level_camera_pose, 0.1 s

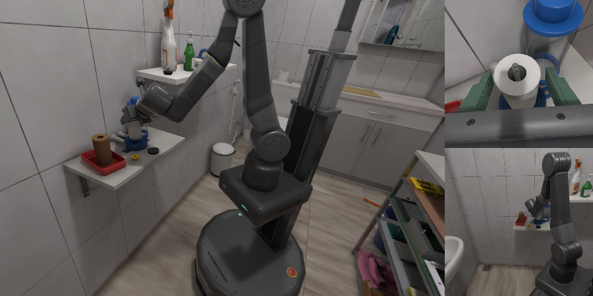R -304 330 750, -56 59 58, 72 0 70, 68. Base. Camera 443, 5 49 87, 99 -11 0
R424583438444559558572500570068 B500500500

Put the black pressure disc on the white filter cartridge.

R426582436
